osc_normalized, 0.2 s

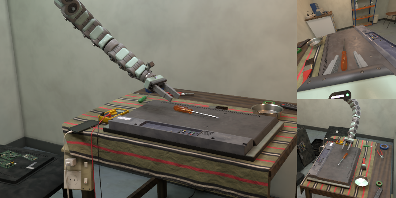R 555 161 871, 89 -12 -45, -11 -99 4, 52. Base. Camera 1483 -1513 1438, -52 81 -29, 85 53 -4

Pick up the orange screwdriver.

[-0.030, 0.112, -0.037, 0.041, -0.058, -0.084, 0.05, 0.000, 0.000, 0.000]
